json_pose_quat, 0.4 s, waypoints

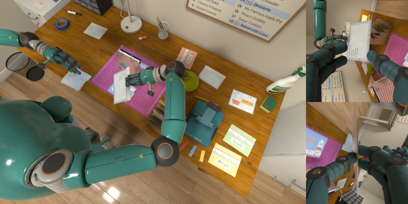R 421 -181 327, -43 73 -53, -45 33 83, 0, tips 0 -7 144, 12 7 146, -12 6 146. L 336 57 354, 7 -96 -28, -11 28 -95, 30, tips 0 24 145, 12 -23 147, -12 -23 146. Base. Camera 218 -458 948, 28 20 -94, 55 -83 -1
{"right": {"position": [0.421, -0.181, 0.327], "rotation": [0.076, 0.324, -0.813, -0.478], "gripper": 0.000, "thumb": [0.000, -0.007, 0.144], "index": [0.012, 0.007, 0.146], "middle": [-0.012, 0.006, 0.146]}, "left": {"position": [0.336, 0.057, 0.354], "rotation": [0.005, 0.067, -0.799, 0.598], "gripper": 0.030, "thumb": [0.000, 0.024, 0.145], "index": [0.012, -0.023, 0.147], "middle": [-0.012, -0.023, 0.146]}, "base": [0.000, 0.000, 0.000]}

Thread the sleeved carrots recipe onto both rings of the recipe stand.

{"right": {"position": [0.383, -0.131, 0.318], "rotation": [0.123, 0.190, -0.733, -0.641], "thumb": [0.000, 0.001, 0.140], "index": [0.012, 0.001, 0.143], "middle": [-0.012, -0.002, 0.143]}, "left": {"position": [0.335, 0.057, 0.354], "index": [0.012, -0.023, 0.146], "middle": [-0.012, -0.022, 0.146]}}
